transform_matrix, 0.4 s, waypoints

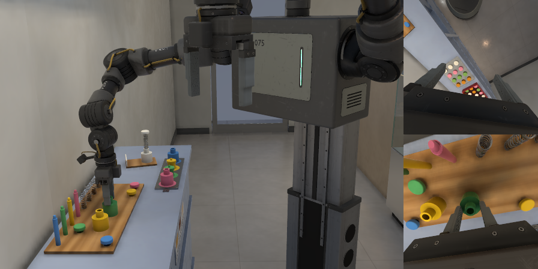R 426 -457 66, 0 0 -100, -69 -73 0, 40. L 576 236 524, 0 0 -100, 0 100 0, 110. Base. Camera 1051 741 657, -63 -73 -28, -75 66 -3
right matrix: 0.727 -0.686 0.001 0.426 -0.686 -0.727 0.002 -0.457 -0.001 -0.002 -1.000 0.066; gripper: 0.040
left matrix: -1.000 0.000 0.000 0.576 0.000 1.000 0.000 0.236 0.000 0.000 -1.000 0.524; gripper: 0.110
base: 0.000 0.000 0.000

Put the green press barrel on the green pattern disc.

right gripper: 0.022
